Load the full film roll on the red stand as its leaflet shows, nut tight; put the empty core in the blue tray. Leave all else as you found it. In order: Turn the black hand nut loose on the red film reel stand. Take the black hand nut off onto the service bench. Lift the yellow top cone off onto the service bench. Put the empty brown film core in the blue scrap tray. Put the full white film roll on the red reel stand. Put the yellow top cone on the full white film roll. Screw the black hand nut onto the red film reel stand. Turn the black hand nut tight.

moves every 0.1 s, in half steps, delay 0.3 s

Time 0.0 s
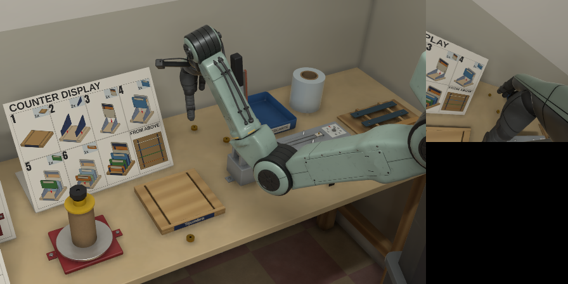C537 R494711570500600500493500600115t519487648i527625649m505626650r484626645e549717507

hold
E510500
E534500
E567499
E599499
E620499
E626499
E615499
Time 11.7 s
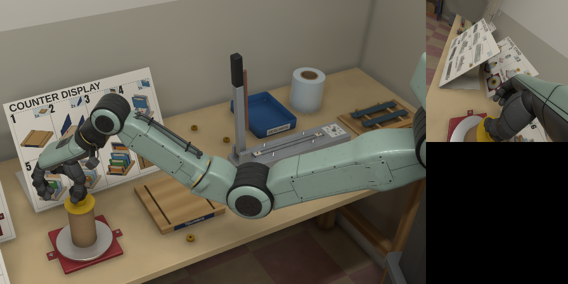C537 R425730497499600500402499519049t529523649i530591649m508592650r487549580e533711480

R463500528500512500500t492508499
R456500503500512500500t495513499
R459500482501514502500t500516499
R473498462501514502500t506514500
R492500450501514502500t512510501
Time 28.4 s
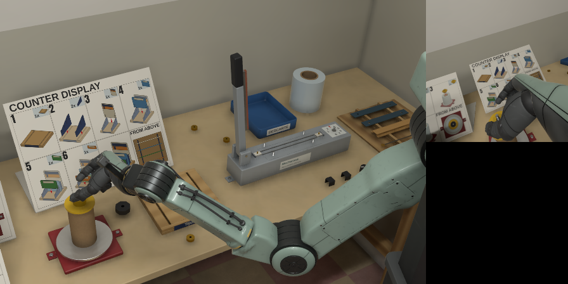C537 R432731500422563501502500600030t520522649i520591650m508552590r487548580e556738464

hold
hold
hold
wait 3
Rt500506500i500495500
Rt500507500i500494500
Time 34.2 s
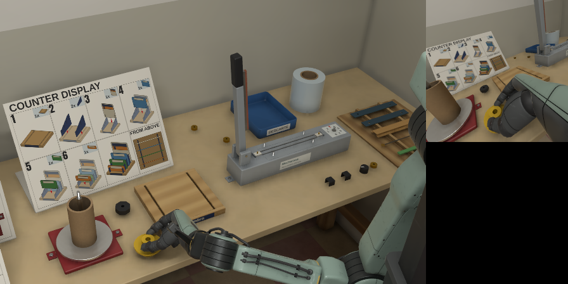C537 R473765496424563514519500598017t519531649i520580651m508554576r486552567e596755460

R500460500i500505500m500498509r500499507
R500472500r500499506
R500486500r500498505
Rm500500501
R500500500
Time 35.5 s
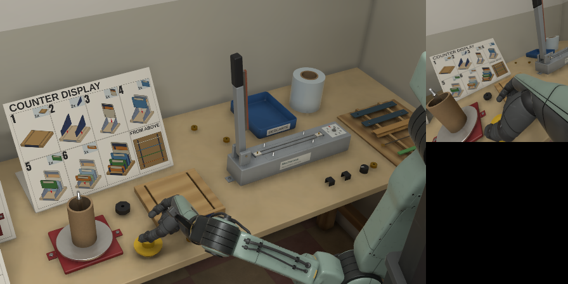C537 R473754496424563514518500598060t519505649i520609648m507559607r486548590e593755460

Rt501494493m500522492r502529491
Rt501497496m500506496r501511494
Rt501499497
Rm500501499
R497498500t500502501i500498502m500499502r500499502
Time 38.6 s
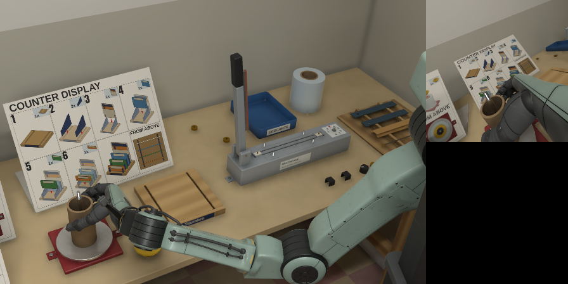C537 R431748500416552516518500598085t520504649i527608650m505608650r484609645e560740461

Rt500505500i500494500m500495500r500495500
Rm500495500r500495500
Rt500505500i500494500m500495500r500495500
Rt500504500i500494500m500495500r500495500
Rt500504500i500495500m500495500r500495500
Rt500504500i500495500m500495500r500495500
Rt500504500i500495500m500495500r500495500
Rt500504500i500495500m500495500r500495500
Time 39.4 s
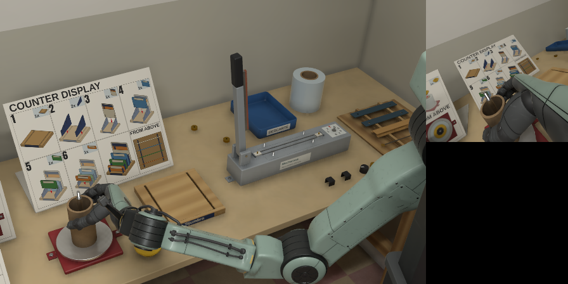C537 R431748500416552516518500598069t520511649i527598650m505600650r484601645e560740461

Rt500504500i500495500m500495500r500495500
Rt500504500i500495500m500495500r500495500
Rt500499500i500495500m500495500r500495500
Rt500501500i500499500m499500500r500494500
Rt500513499i500495499m500498499
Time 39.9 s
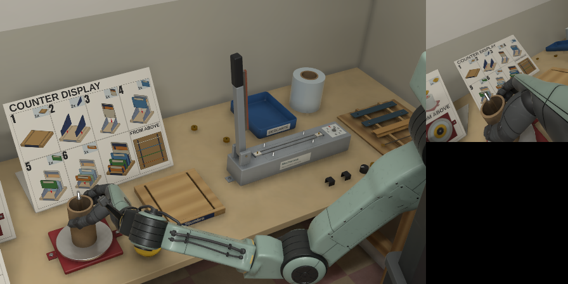C537 R431748500416552516518500598058t520515649i527591650m505593650r484593646e560740461

Rt501526496i500490498m500496498
Rt502533494i500484497m500492498r500495499
R502484499
R500460500t501531494i499481497m500489498
R500428500r501494499
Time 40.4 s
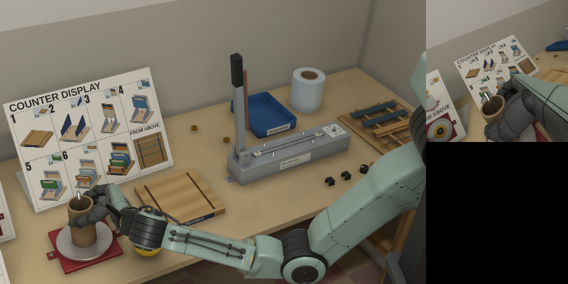C537 R431748500416552516518500598054t520518648i527590650m505592649r484589646e560740461

R501406502m501489498
R500394500i500482496m501490498
R500388500
R500390500
R500390500
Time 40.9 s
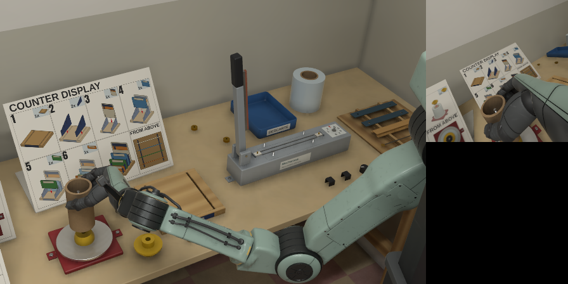C537 R431728500416552516518500598053t521518649i527589650m505591650r484588646e555737461

R515406508500504500500
R539436522500508500500
R564472535500512500500
R581508544500516500500
R590528548501518502500
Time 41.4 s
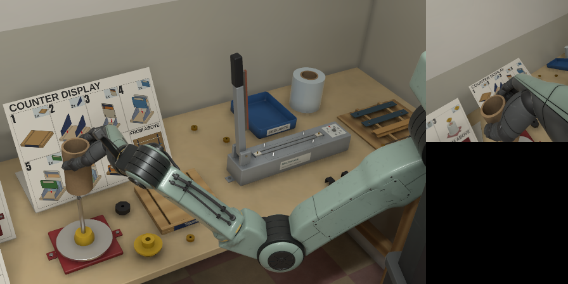C537 R435702503417552518521500598053t521518649i527589650m505591650r484588646e546730461

R591536546501520502500t500532493
R593536545500520500500
R596538542500518500500
R596538540502516499500
R597536538502516499500
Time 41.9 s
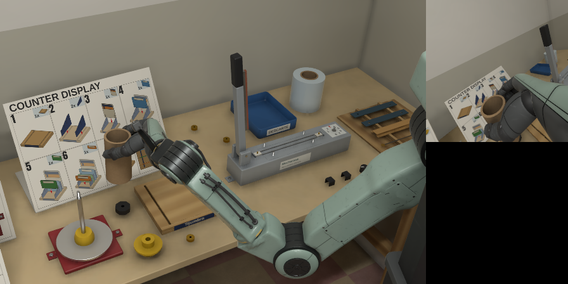C537 R459708515420552531537500593053t521518649i527589650m505591650r484588646e560740464

R598534535500518500500
R599534531500518500500
R601534530500516500500
R602532532500514500500
R602530532499516498500
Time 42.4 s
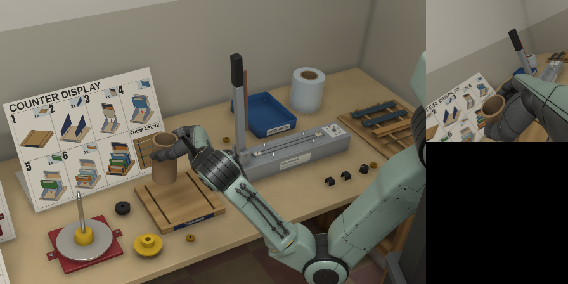C537 R486717526426551543550500587053t521518649i527589650m505591650r484588646e578750465

R602526532499516498500
R601524533502514499500
R601522536502514499500
R599520540500516500500t499532493
R597516547500518500500
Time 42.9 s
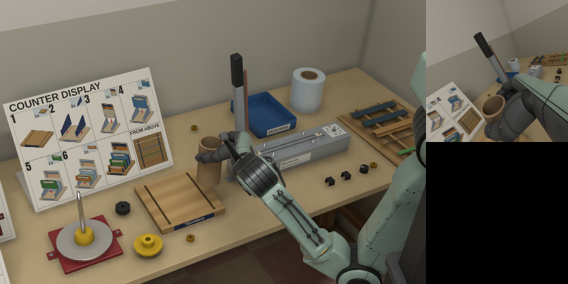C537 R515725535432552552561500580053t521518649i527589650m505591650r484588646e600756465

R592512556502518499500
R585506564502518499500
R577502573500516500500
R568498581500516500500
R557494590502516499500
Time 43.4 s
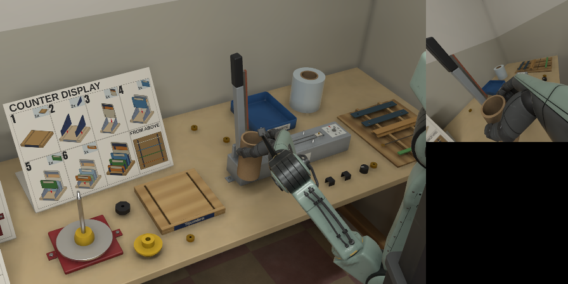C537 R541729549440552561571500570053t520518649i527589650m505591650r484588646e614757462

R545492598502516499500
R537494603500514500500
R529494606500510500500
R520496608502508499500
R510498609
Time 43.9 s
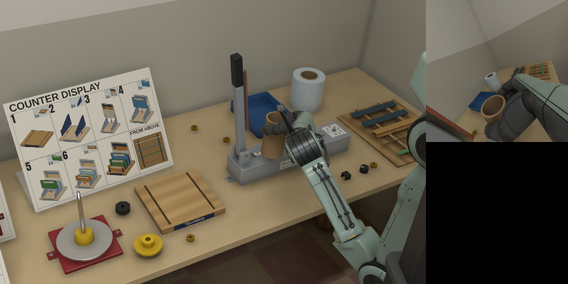C537 R556728575448552568580501561053t520518649i527589650m505591650r484588646e609757468

R502502611
R497506612500498500500
R495508612500494500500
R489512611501494502500
R485514609503492500500
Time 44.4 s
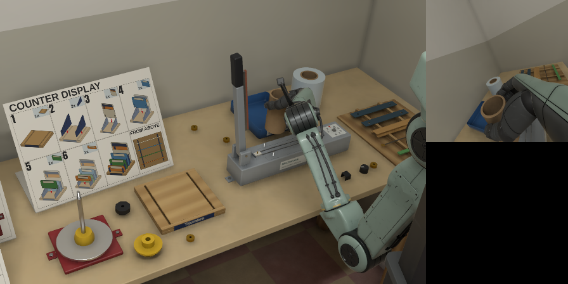C537 R559728605449552569581501559053t520518649i527589650m505591650r484588646e600753486

R484516608502490499500
R481518602500490500500
R480522595500490500500
R483522577501492502500
R487520553501494502500
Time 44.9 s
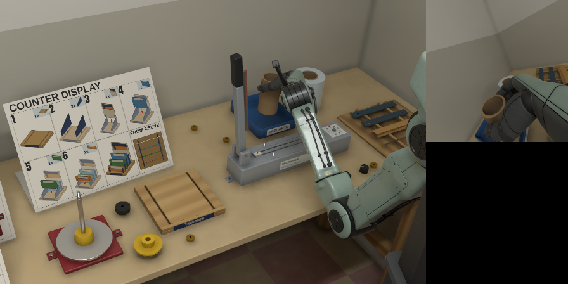C537 R555733634444552564575500566053t520518649i527589650m505591650r484588646e596745505

R492514531500496500500
hold
R498500501
hold
hold
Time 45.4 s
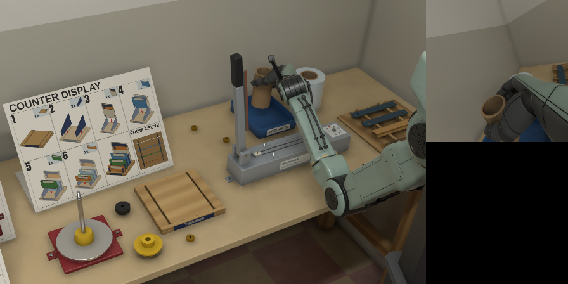C537 R552737647440552561572501570053t520518649i527589650m505591650r484588646e595740514

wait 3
R496512501500500497500
R494528502500500494500
R496546501
R498552501
R500548500
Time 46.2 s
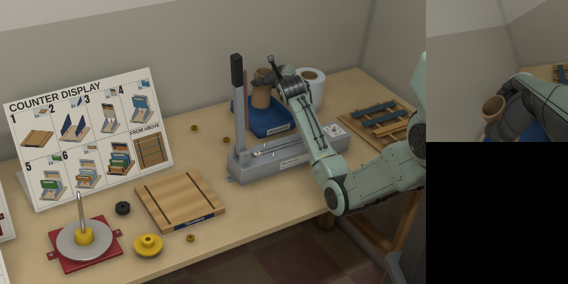C537 R551739647441553561572499570053t520518649i527589650m505591650r484588646e595740513

R502536499
R502526499
R500518500
hold
hold
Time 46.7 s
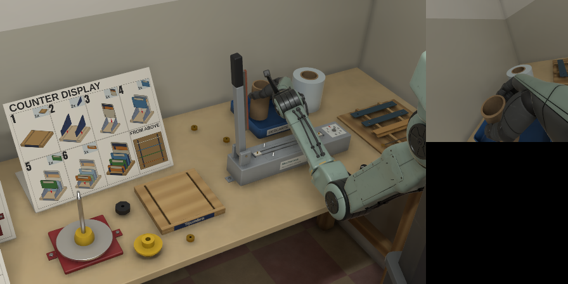C537 R551751647442553561572499570053t520518649i527589650m505591650r484588646e596742511

hold
Rt500516498i499491498m500495499r500497499
Rt501500500i500499500m500499500r500499500
R500498500t500499500i500501500m500501500r500501500
hold
Rt500501500i500501500m500502500r500502500
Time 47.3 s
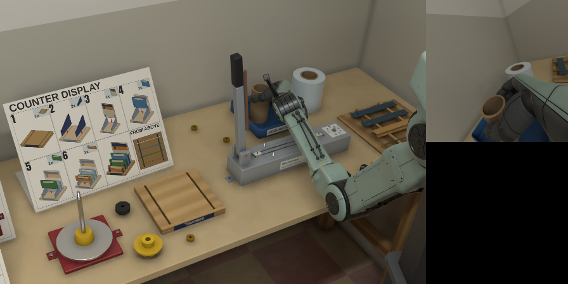C537 R551753647442553561572499570055t520516649i527589650m505591650r484588646e596742511

R502496499t499500500i500501500r500502500
R502476499t500496500i500505500m500505500r500505500
R500452500t500493500i500511500m500508500r500511500
R500432500t500492500i500512500m500510500r500513500
R500428500t500491500i500512500m500510500r500513500
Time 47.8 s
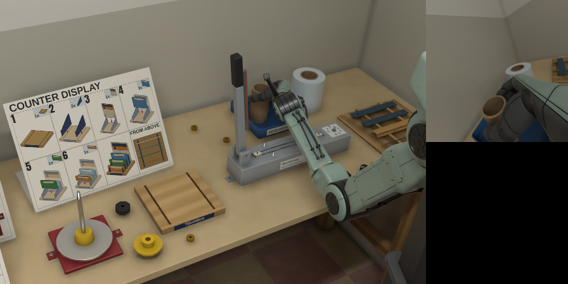C537 R551751647442553561572499570060t520514649i527592650m505594650r484591646e596742511

R507426505t500491500i500510500m500511500r500512500
R519428513t500490500i500511500m500511500r500511500
R550456531500502500500t500490500i500511500m500511500r500511500
R578486549501504502500t500489499m500511499r500511499
R593506558500504503500t500490498i500509499m500511499r500510499
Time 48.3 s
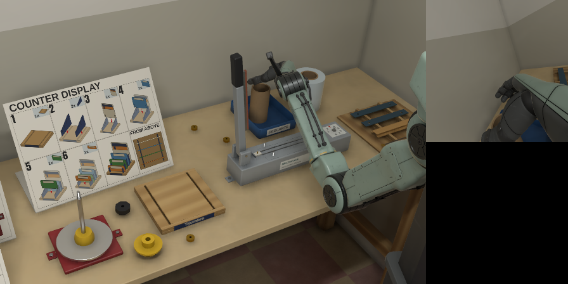C537 R553731648442553561572499570091t520500649i527611650m505611650r484611646e595738516

R596506558501506502500t500490497i500510497m500511498r500511498
R595504554501506502500t500489495i500512495m500511496r500511497
R593500552501506502500t500489495i500511495m500510496r500511495
R588506549501506502500t500494496i500508496
R576514543503506500500
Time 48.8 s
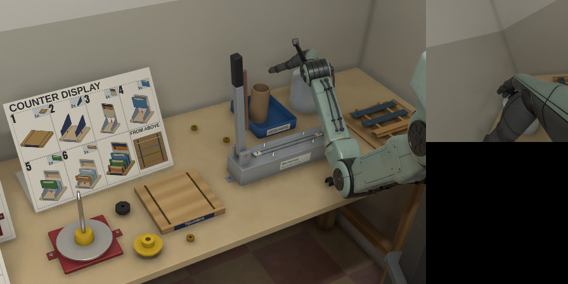C537 R577730663443552564575500567115t520484646i528627648m505628648r484628644e603734525

R550526528m500501499
R526528515500504500500
R509520505t500499500
hold
R500502500500500500500
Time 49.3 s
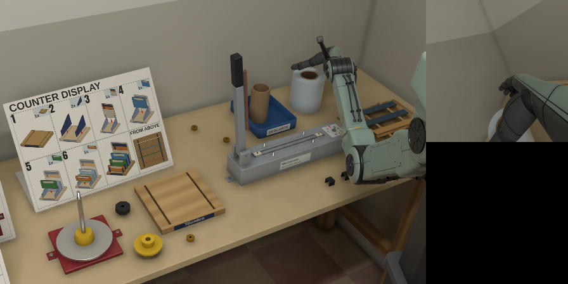C537 R594735673445551566577500564115t520479642i528635644m505635645r484636640e610730531

hold
hold
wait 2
R500516497
R499536496
R500552497
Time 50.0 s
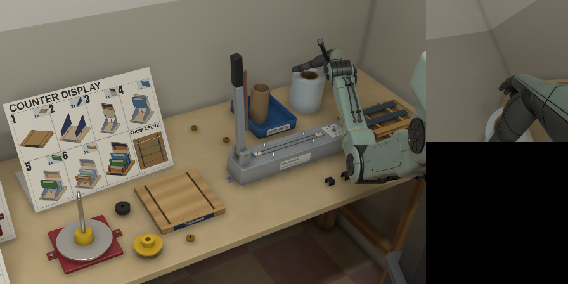C537 R594736673446551566577500564115t520478642i528635644m505635645r484636640e610730531

R500556500
R500554500
R499546498
R500536497
R502528499
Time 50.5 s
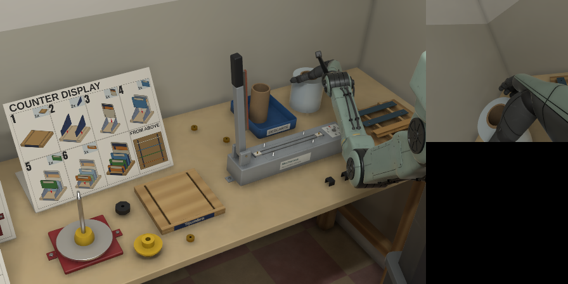C537 R594749673445551566577500564115t520478642i528635644m505635645r484636640e610731529

hold
R500504500
hold
hold
hold
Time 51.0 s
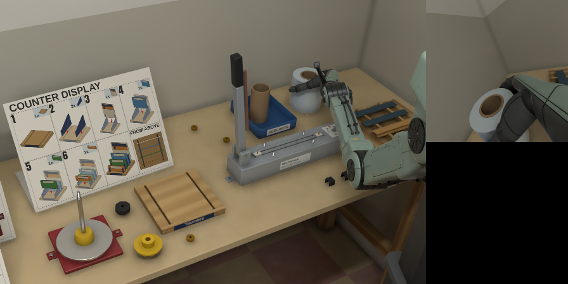C537 R594755673446551566577500564115t520478642i528635644m505635645r484636640e610732528

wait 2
Rt500503502i500496502m500497502r500497502
Rt500505503i500494503m500495503r500495503
hold
Rt500504503i500496503m500495503r500495503
Rt500503502i500497502m500495503r500496503
Rt500505502i500495502m500495502r500495502
Rt500500499i500494502m500495501r500494501
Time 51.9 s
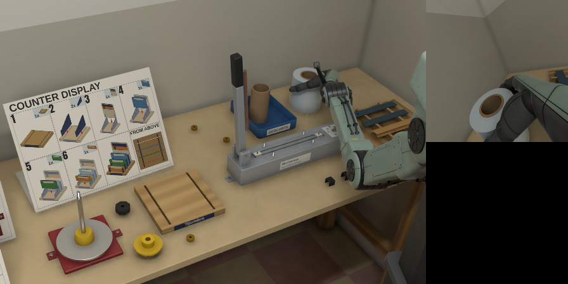C537 R594755673446551566577500564115t520482645i528629647m505629648r484630643e610732528

Rm500495500r500494500
Ri500503499m500495500r500495500
Rm500495500r500494500
Rt500499500i500503499m500495500r500494500
Rm500495500r500494500
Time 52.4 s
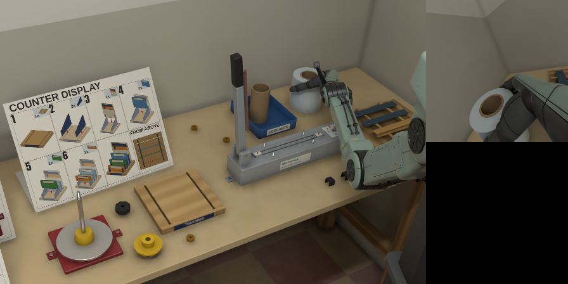C537 R594755673446551566577500564115t519483645i527624649m505621650r484622645e610732528

Rm500495500r500494500
Rm500495500r500494500
Rt500501500m500499500r500501500
Rt500512503i500493502m500497500r500503500
Rt500524505i499487504m500494500
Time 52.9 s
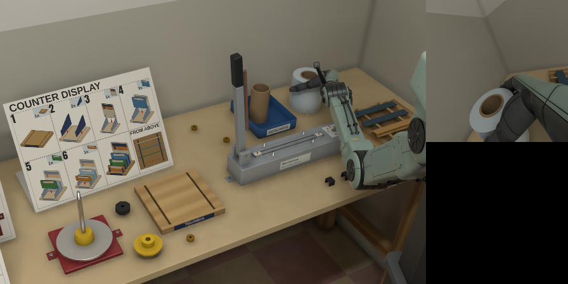C537 R594755673446551566577500564115t519482645i528627648m505615650r484612645e610732528

Rt501532505i499483504m500491500
Rm500490500
Rt501534505i500478503m500483499r500494501
R500486500i500483502m500482499
R501464502
R500430500t501535504i500487501
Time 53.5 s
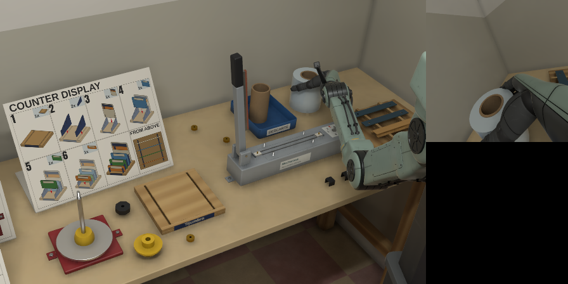C537 R594755673445551566577500564105t519491648i527618651m505614650r484615645e610732528

R499398496
R492402472500502500500
R484430440500504500500
R475460417500504500500
R470470405500504500500
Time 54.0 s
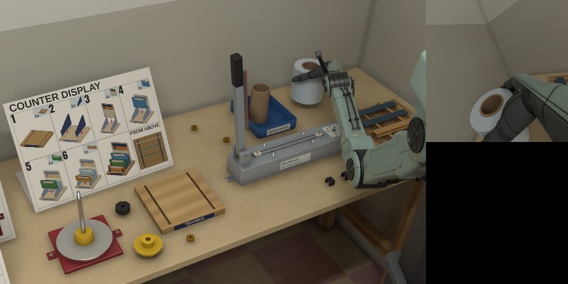C537 R594740672446551567578500563105t519492648i526616650m504615650r483613646e610732528

R469474398500506500500
R468478396500506500500
R468482396500504500500
R469486395500504500500
R468488394500504500500
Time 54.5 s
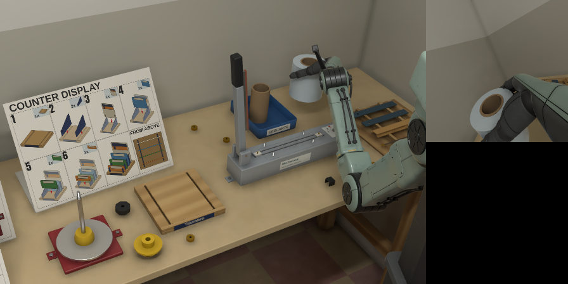C537 R587731648450552569581500558105t519492648i526616650m504615650r483613646e606744510

R468488394500504500500
R469490395500504500500
R471494394500504500500
R471496394498504501500
R471496394498504501500
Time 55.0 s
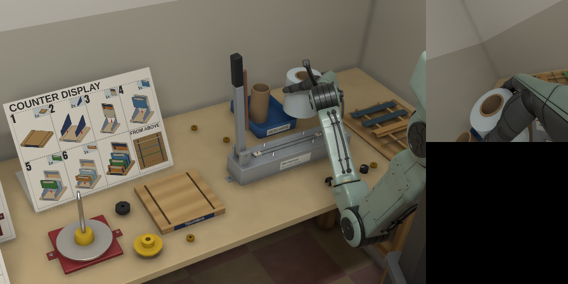C537 R579728619454552572584500554105t519492648i526616650m504615650r483613646e605752491

R468498394500504500500
R467500395
R467500395500500500500
R465500396t501533504i501486502m502480499
R459502399
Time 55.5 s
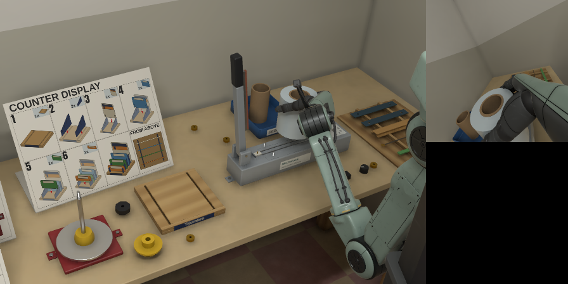C537 R571727590458551575587500549105t519492648i526616650m504615650r483613646e607756473

R455500402498496501500
R449498405498494501500
R443496410499490498500
R435490416499488498500
R427484426498484501500
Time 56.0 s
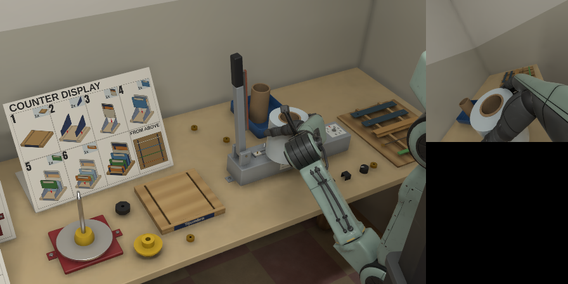C537 R560728563457551575587500550105t518492648i527616650m504615650r483614646e613757463

R419480435498480501500
R412476446500478500500
R408472452500478500500
R407470458498476501500
R404468460500474500500
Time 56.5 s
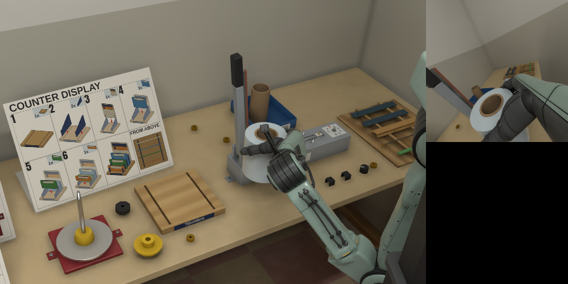C537 R540725542448551569580500560105t518492648i527616650m504615650r483614646e606757464

R402468465500474500500t502532504r500496500
R403468469500476500500
R403466472500476500500
R402466470500476500500
R402468470500476500500
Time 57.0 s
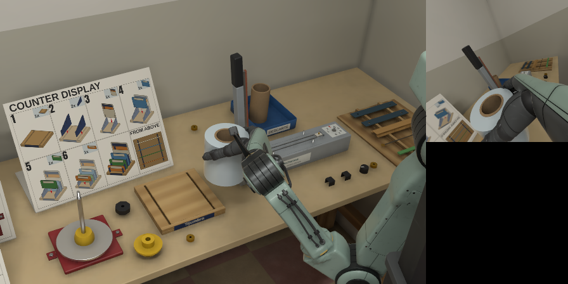C537 R513717531435551556565500576105t518491648i527616650m504615650r483614646e589754465

R402470467500478500500
R402470467500480503500
R402470467500480503500
R402472465500480500500
R402474465500480500500
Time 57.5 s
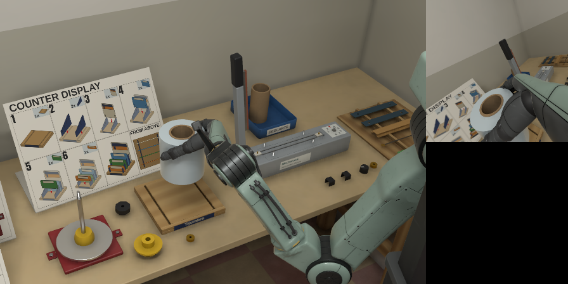C537 R486710522425552542549500587105t518491648i527616650m504615650r483614646e571747465

R404476463501482502500
R403476462501482502500
R403478462498482501500
R405480462498484501500
R412484464501486502500
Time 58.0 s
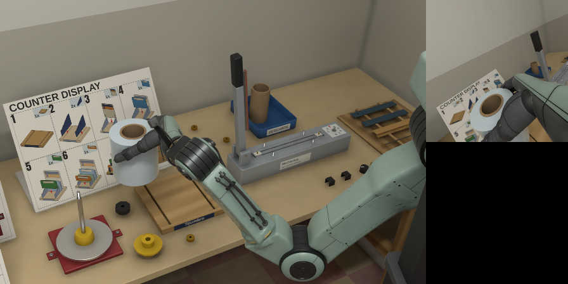C537 R458704512419552529533500594105t518491648i527616650m504615650r483614646e556738463

R425488467501486502500
R445494475500490500500
R467498486498494501500
R486498493
R499496498501498502500t502531504r500495501
